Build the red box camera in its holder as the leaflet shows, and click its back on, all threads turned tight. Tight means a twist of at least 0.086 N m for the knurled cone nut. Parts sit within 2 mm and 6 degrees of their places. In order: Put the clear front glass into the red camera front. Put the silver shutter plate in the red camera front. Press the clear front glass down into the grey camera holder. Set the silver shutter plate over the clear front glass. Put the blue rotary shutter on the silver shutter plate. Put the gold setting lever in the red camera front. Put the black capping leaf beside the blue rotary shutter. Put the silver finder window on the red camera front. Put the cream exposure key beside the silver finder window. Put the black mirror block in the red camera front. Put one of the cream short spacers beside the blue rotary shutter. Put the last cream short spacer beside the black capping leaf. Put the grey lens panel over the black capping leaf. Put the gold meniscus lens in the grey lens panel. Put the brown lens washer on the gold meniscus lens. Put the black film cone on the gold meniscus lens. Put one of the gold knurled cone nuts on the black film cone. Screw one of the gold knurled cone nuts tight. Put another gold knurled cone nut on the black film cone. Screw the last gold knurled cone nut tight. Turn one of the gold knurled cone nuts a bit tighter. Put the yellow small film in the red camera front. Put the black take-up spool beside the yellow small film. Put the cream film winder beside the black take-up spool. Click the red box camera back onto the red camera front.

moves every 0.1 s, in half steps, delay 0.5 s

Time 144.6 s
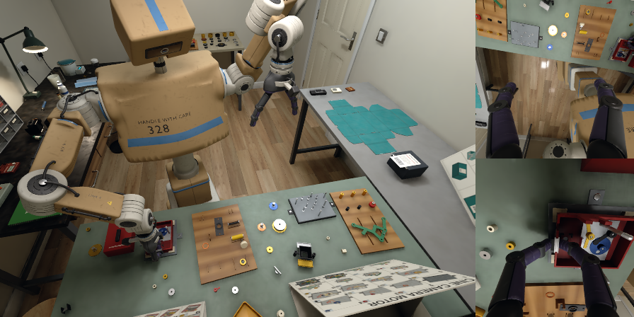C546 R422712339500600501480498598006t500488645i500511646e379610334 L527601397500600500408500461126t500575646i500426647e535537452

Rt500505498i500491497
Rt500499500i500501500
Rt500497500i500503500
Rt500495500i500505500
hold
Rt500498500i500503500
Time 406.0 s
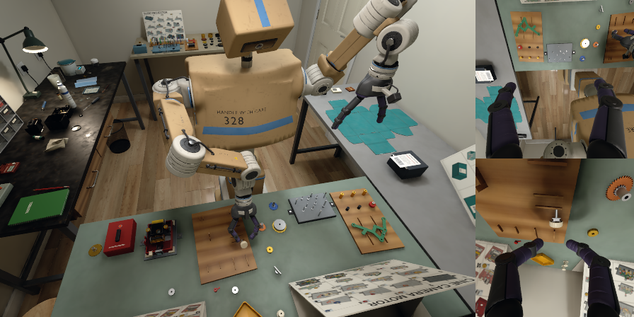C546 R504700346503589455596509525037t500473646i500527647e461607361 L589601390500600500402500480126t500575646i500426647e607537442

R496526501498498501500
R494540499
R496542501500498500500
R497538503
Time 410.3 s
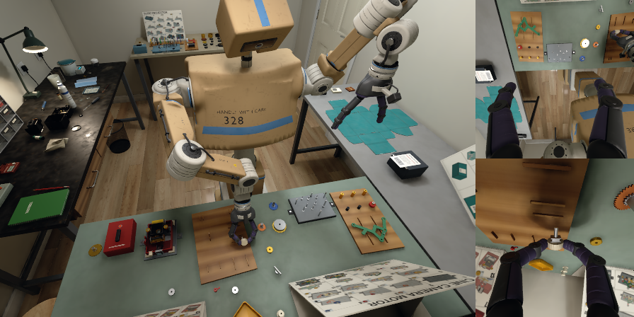C546 R503706346504589455596509526021t500482645i500519646e461611362 L589601390500600500402500480126t500575646i500426647e607536442

R468458503502514493500
R436450501507528486500e442450480
R405454501512540483500e413442476
R383470500516550479500e381458481
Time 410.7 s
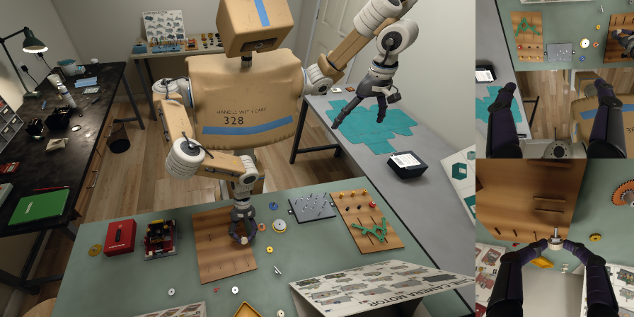C546 R503703346504589455596509526021t500482645i500519646e461609361 L589601390500600500402500480126t500575646i500426647e607536442

R373488501518558478500
R369498502516560479500
R369498502515560480500
R372496502514560483500
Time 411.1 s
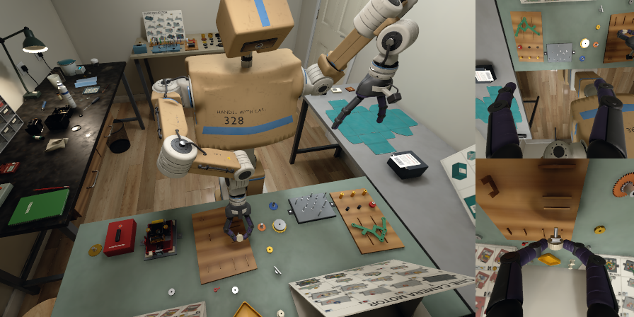C546 R496697346504590456599504516021t500482645i500519646e454603359 L589601390500600500402500481126t500575646i500426647e607537442

R369496502514560483500
R371498500516560484500
R373498501514562486500
R373498501514562489500
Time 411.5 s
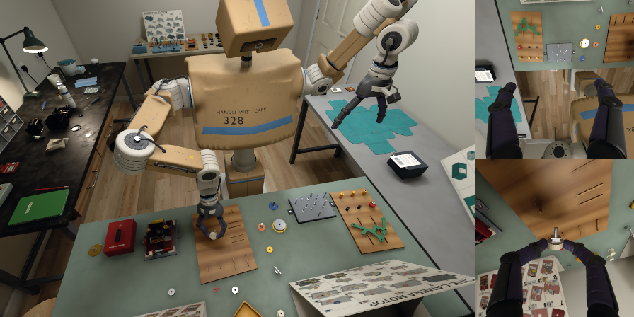C546 R471693346503594465597488477021t500482645i500519646e426598357 L589601390500600500402500480126t500575646i500426647e607536442

R372498502514562489500
R376498501514560491500
R389500501512554493500
R423514501509538495500
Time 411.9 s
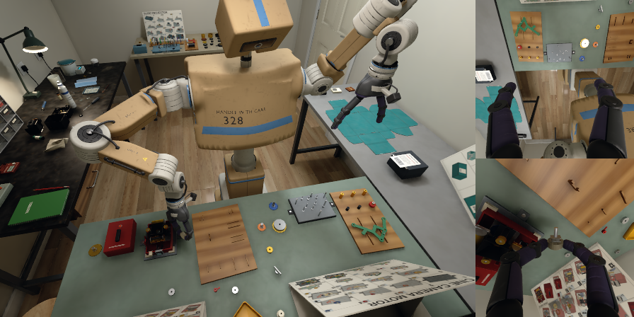C546 R444693346502597474575481437021t500482645i500519646e396599369 L588601390500600500402500480126t500575646i500426647e607536442

R458528503504522499500
R487522503
hold
R501498502
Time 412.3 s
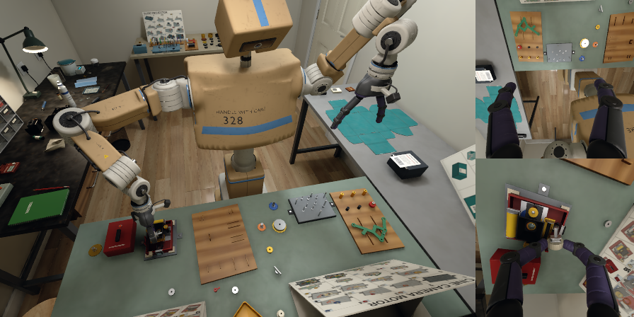C546 R417694346502599484538484409021t500482645i500519646e378600386 L588601390500600500402500480126t500575646i500426647e607536442

R501496502
R501498502
R504504502
R507510502501498502500
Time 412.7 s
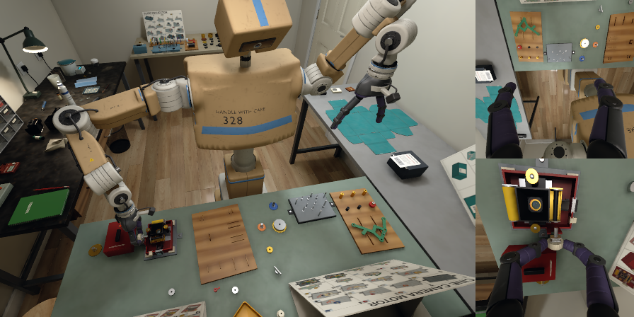C546 R406698346501599488519488403021t500482645i500519646e375602391 L588601389500600500402500481126t500575646i500426647e607537442

R506510501
R504508502
hold
hold
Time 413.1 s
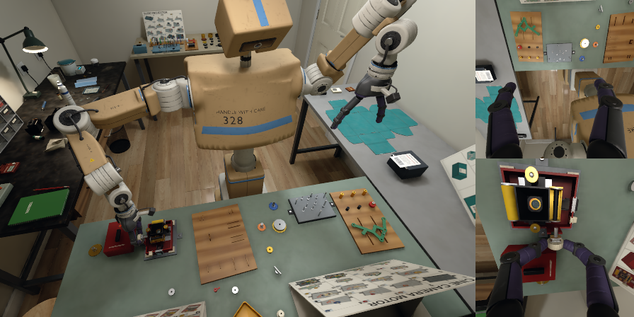C546 R405698346501599488520488403021t500482645i500519646e375602391 L588601390500600500402500480126t500575646i500426647e607536442

hold
hold
R503496503
hold
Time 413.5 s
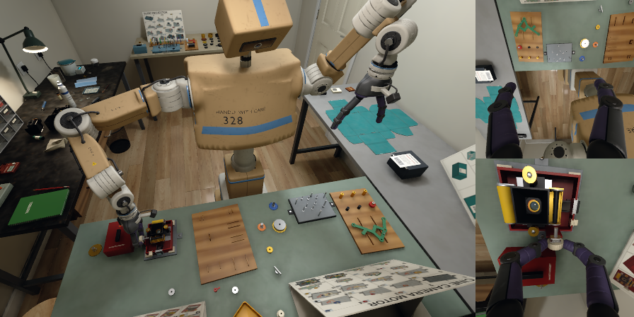C546 R406701346500599488521488403021t500482645i500519646e376603389 L588601389500600500402500480126t500575646i500426647e607536442

R501496502
R502498499
R503498500
R505498503
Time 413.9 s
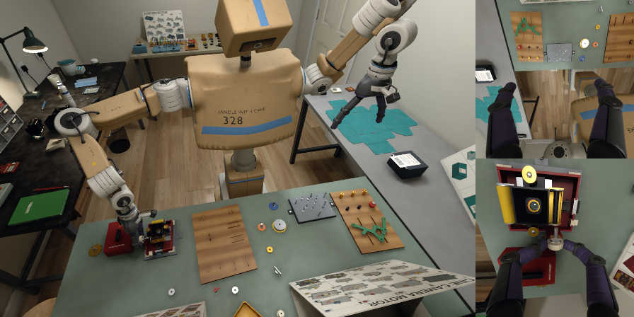C546 R406701346500599488521488403021t500482645i500519646e376603389 L588601390500600500402500480126t500575646i500426647e607536442

R505498506
R504498507
R498498507
R497498505
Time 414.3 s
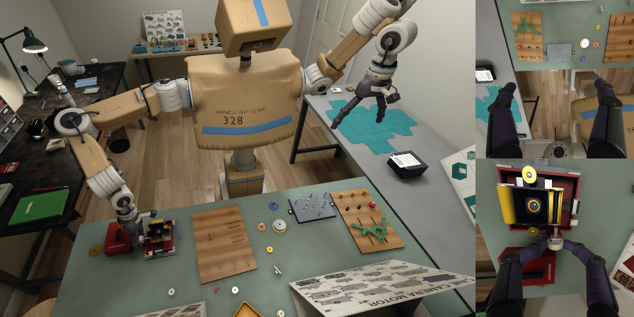C546 R406701346501599488521488403021t500482645i500519646e376603389 L588601390500600500402500480126t500575646i500426647e607536442

R496498501
R497496497
R502496496
R505496496e507496489
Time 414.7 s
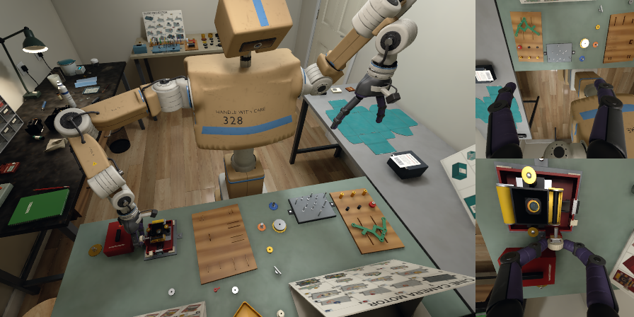C546 R407701346500599488520488403021t500482645i500519646e376603389 L588601389500600500402500480126t500575646i500426647e607536442

R507496499e507494489
R508496501
R504498502
R500498503
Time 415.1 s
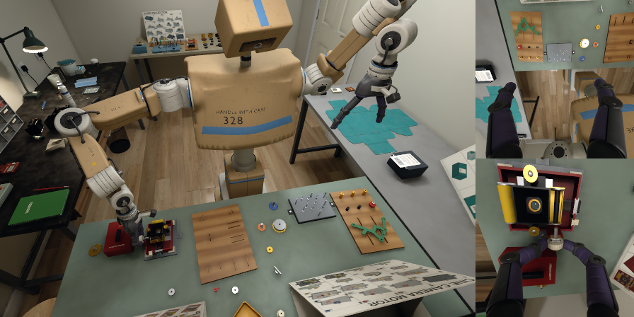C546 R406701346501599488521488403021t500482645i500519646e376603389 L588601390500600500402500480126t500575646i500426647e607536442

hold
hold
hold
hold
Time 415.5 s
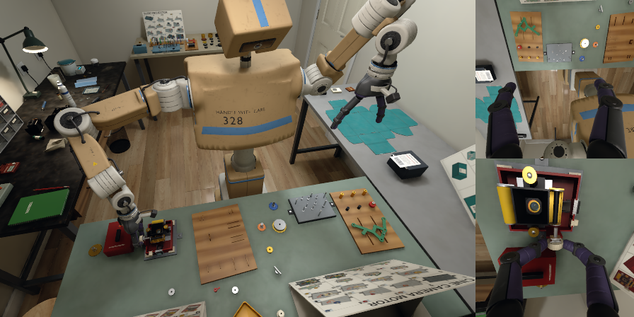C546 R406701346500599488521489403021t500482645i500519646e376602388 L588601390500600500402500480126t500575646i500426647e607537442

hold
R503496503
R505496503
hold
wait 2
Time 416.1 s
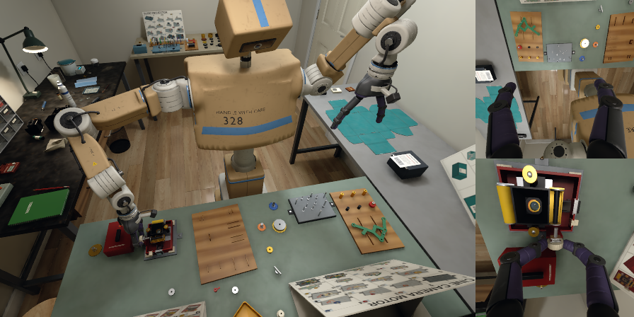C546 R406701346501599488521488403021t500482645i500519646e376602389 L588601390500600500402500480126t500575646i500426647e607537442

R503500503
R503502503
hold
hold
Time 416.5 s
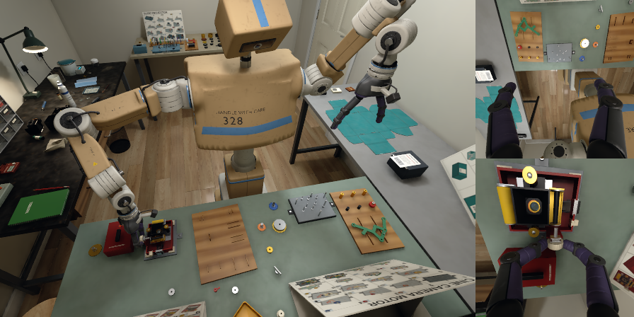C546 R407701346500599488521488403021t500482645i500519646e376602389 L588601390500600500402500480126t500575646i500426647e607537442

hold
R501500502
hold
R503500503
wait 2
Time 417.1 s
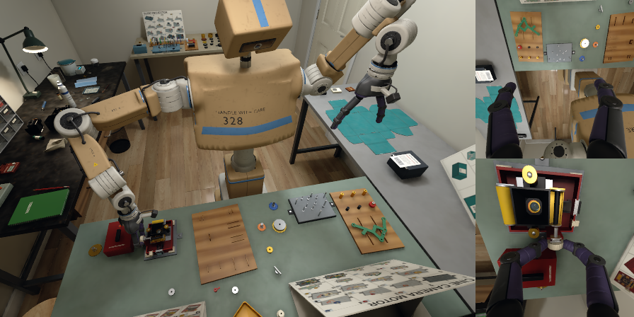C546 R407702346500599488521488403021t500482645i500519646e376602389 L588601390500600500402500480126t500575646i500426647e607537442

hold
R501500502
R501504502
R503504503
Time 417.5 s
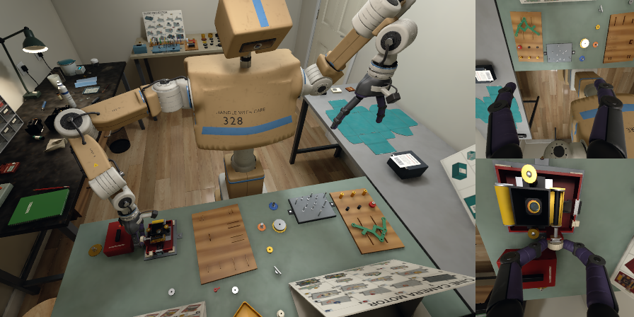C546 R407702346500599488521488403021t500482645i500519646e376603388 L588601390500600500402500480126t500575646i500426647e607537442

hold
hold
hold
Rt500514495i500477491
Rt500499500i500499500
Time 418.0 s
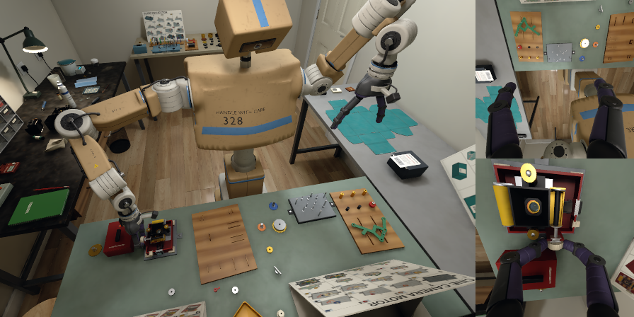C546 R407703346501599488521488403021t500482645i500519646e377603388 L588601390500600500402500480126t500575646i500426647e607537442

Rt500498500i500502500
Rt500496500i500504500
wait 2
Rt500498500i500502500
Rt500498500i500502500
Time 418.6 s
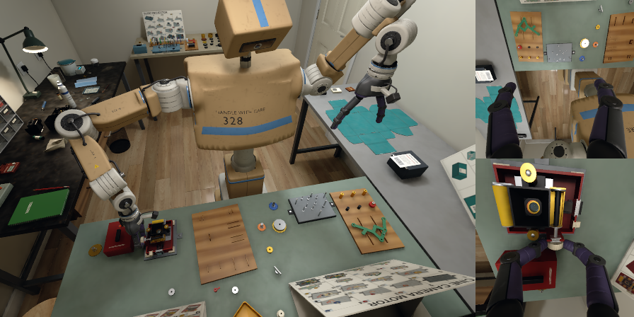C546 R407703346500599488521488403022t500481645i500520646e377603388 L588601390500600500402500480126t500575646i500426647e607537442

hold
hold
Rt500499500
hold
hold
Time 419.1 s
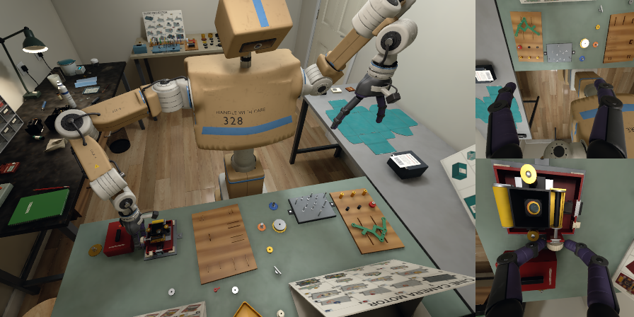C546 R407704346501599488521488403031t500476645i500524646e377603388 L588601390500600500402500480126t500575646i500426647e607537442

R500488503
R501478504
R501468504
R503460503
R501462502
R501466502
R501480502
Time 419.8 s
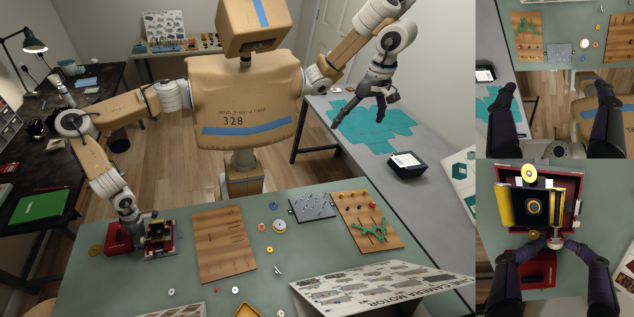C546 R406702346500599488521488403034t500474645i500525646e376603388 L588601390500600500402500480126t500575646i500426647e607537442

hold
hold
R491496505501482504500t500504500i500495500
R479494509502460506500
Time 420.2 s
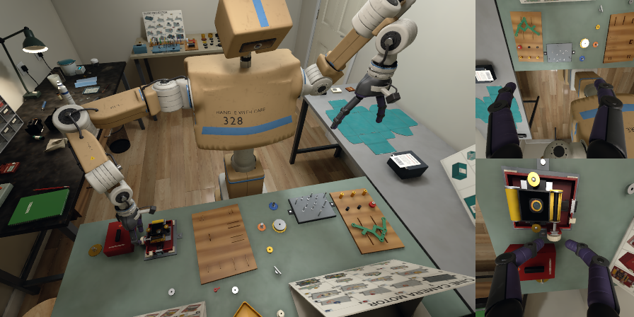C546 R406695347501599488521488403034t500474645i500525646e375601391 L588601390500600500402500480126t500575646i500426647e607537442

R465494514505438506500
R456494516506424508500t500499501i500499500
R452494517508416509500t500506499i500490497
R453494515508416509500t500503500i500498500
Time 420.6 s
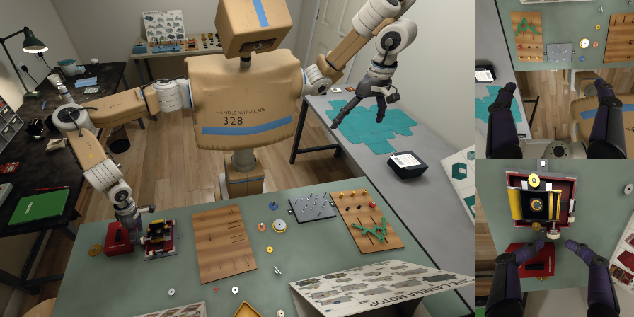C546 R406694347500599488522488403034t500474645i500525646e375600391 L588601390500600500402500480126t500575646i500426647e607537442

R453494515506416508500t500507498i500490497e491496515
R453494515508414506500t500499501i500503502e495494512
R452494517508414506500e495496509
R454496517507418505500i500505502
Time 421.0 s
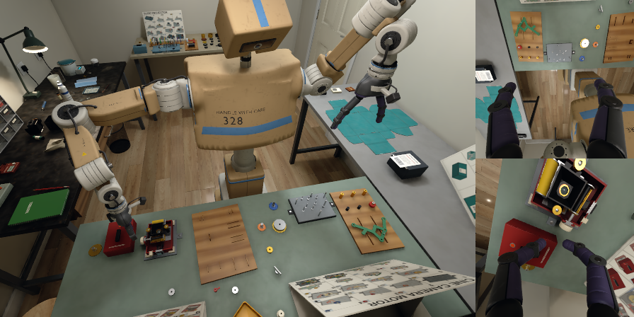C546 R398693349500600492564494424027t500477646i500520646e373600395 L588601390500600500402500480126t500575646i500426647e607537442

R462496513505434503500
R474494509504452502500
R489494506504474502500
R498496504501490502500
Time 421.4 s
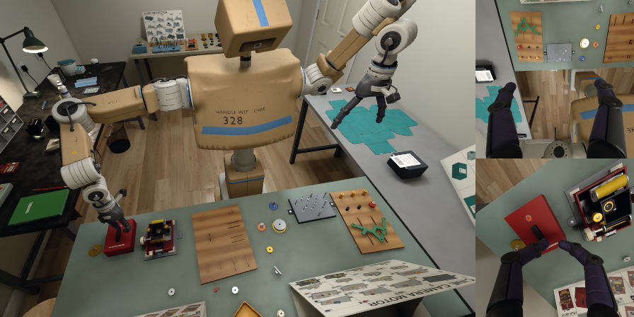C546 R388693352499600497597500476016t500482645i500515646e371600398 L588601390500600500402500481126t500575646i500426647e607536442

hold
hold
R500514500499500498500
R497534497499500496500
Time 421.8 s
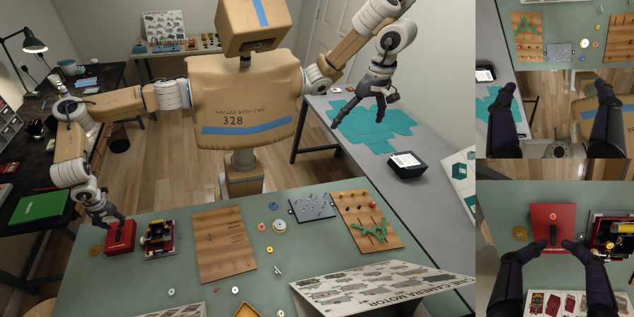C546 R380693354498600500598502518021t500480646i500518647e369600401 L588601390500600500402500481126t500575646i500426647e607537442

R496542498
R498540501499500498500
R501532502
R503522503
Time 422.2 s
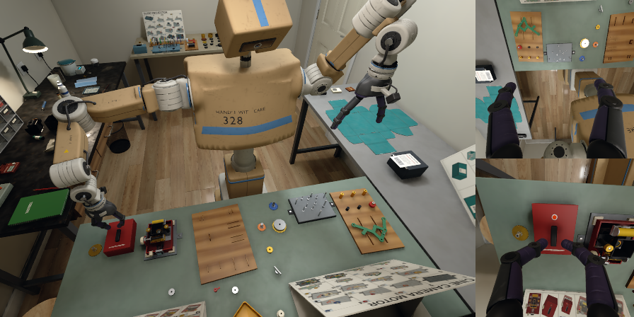C546 R380693354498600500598502520021t500480646i500519647e370600401 L588601390500600500402500480126t500575646i500426647e607537442

R503510503
hold
hold
Rt500505500i500495500
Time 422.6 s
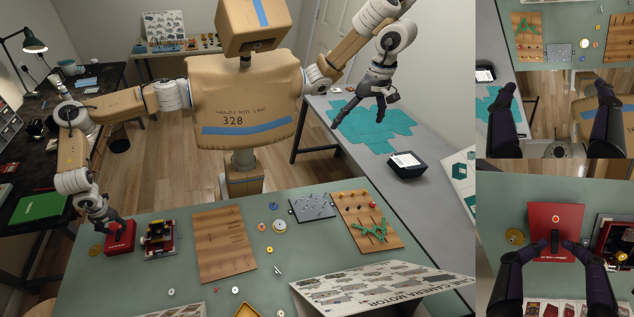C546 R380702354500600500598500521022t500480646i500519647e371602398 L588601389500600500402500480126t500575646i500426647e607537442

hold
Rt500505500i500495500
Rt500505500i500494500
Rt500501500i500495500
Rt500502499i500498499
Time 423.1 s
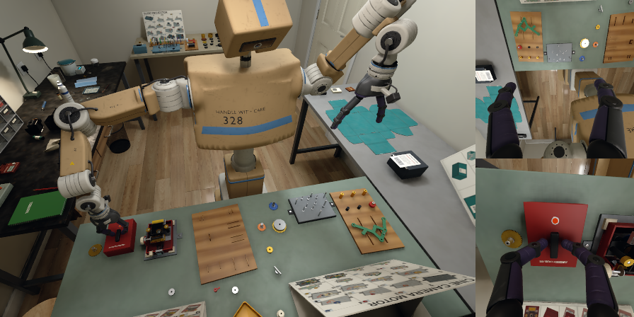C546 R380705354500600500598500521021t500480646i500518647e371603397 L588601390500600500402500480126t500575646i500426647e607537442

Rt500511495i500485493
R500498503t500521490i500473485
Rt500526486i500465478
hold
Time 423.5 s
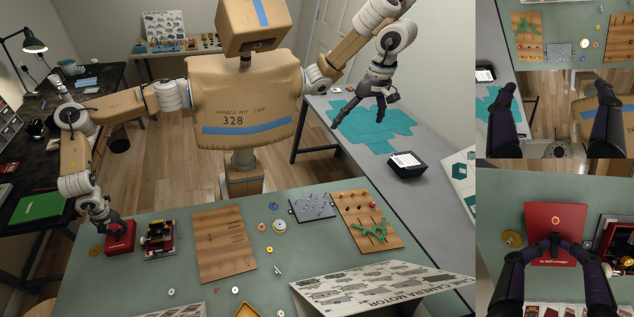C546 R380705354500600500598500521012t500486647i500514647e371603397 L588601390500600500402500480126t500575646i500426647e607537442

Ri500465478
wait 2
R501490502
R501482502
R503472503
R503464503
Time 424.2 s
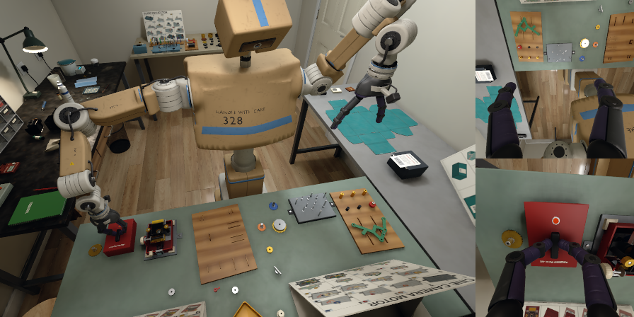C546 R380705354500600500598500521007t500488645i500512646e371603397 L588601390500600500402500480126t500575646i500426647e607537442

R501462502
R501464502
R503476503
hold
hold
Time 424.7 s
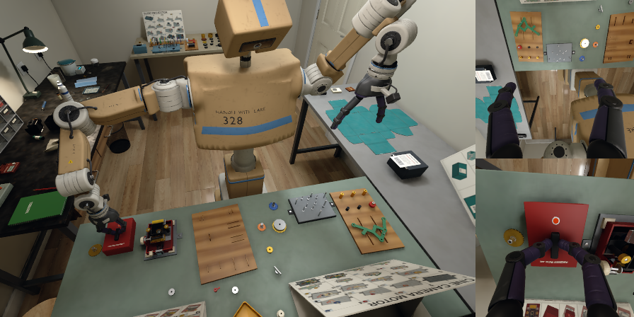C546 R380702354500600500598500521007t500488645i500512646e371602398 L588601390500600500402500480126t500575646i500426647e607537442

hold
R511478501
R524456501
R548438502
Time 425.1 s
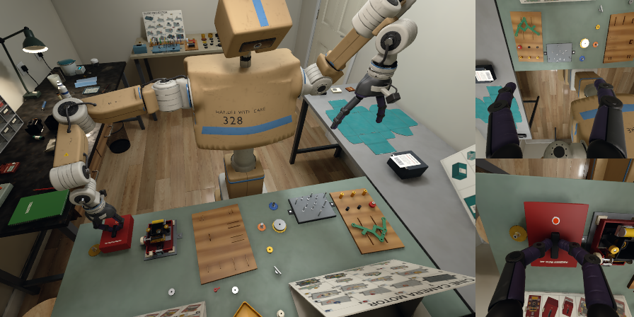C546 R380696354500600500598500521007t500488645i500512646e370601400 L588601390500600500402500480126t500575646i500426647e607537442

R571434504502500499500
R593454503
R611478502
R613494502
R611496502e540484436
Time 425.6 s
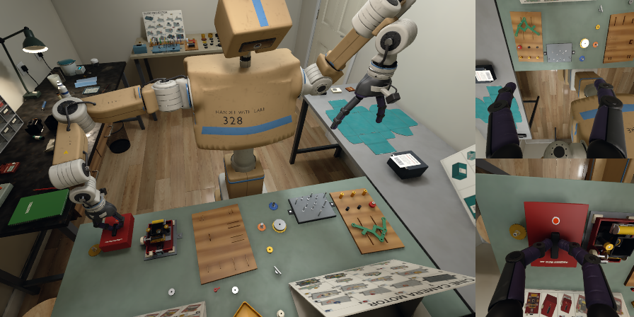C546 R382692354500600500598500521007t500488645i500512646e370600401 L588601390500600500402500480126t500575646i500426647e607537442

R585498503e539486447
R561496504
R532496505
hold
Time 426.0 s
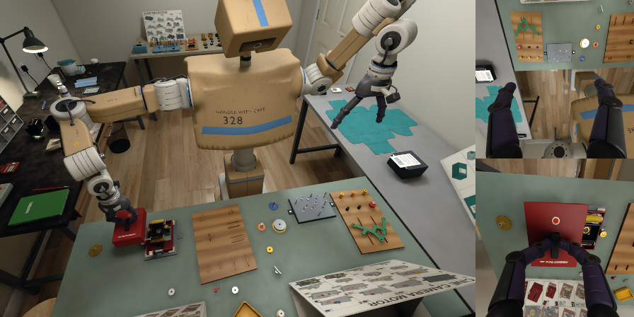C546 R400683354500600500598500521007t500488645i500512646e372598395 L588601390500600500402500480126t500575646i500426647e607537442

hold
hold
R500508503
R500518503500502500500
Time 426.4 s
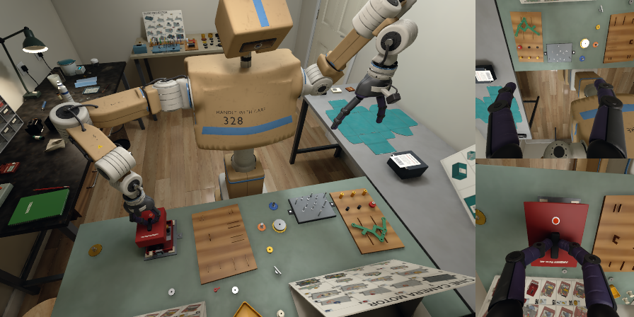C546 R418683354500600500598500521007t500488645i500512646e380595384 L588601389500600500402500481126t500575646i500426647e607537442

R500520503
R500516503
R501510504
R503506503
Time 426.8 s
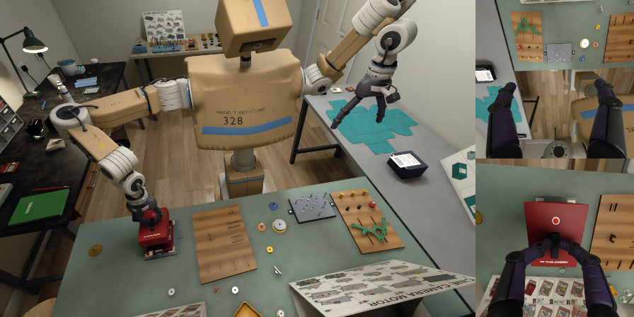C546 R419683354500600500598500521007t500488645i500512646e380595384 L588601390500600500402500480126t500575646i500426647e607537442

hold
hold
hold
R500508503
